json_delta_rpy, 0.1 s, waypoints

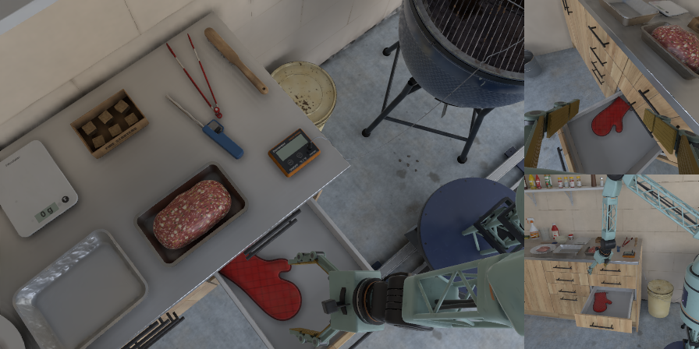R 780 -302 913, 40 -38 -83, -61 -79 6, 150. Camera 851 -339 2019, -17 -22 -96, -79 62 0

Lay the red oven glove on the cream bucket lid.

{"arm": {"position": {"x": 3.5, "y": 17.8, "z": -54.8}, "rotation": {"roll": 0.7, "pitch": -1.0, "yaw": -13.5}}}
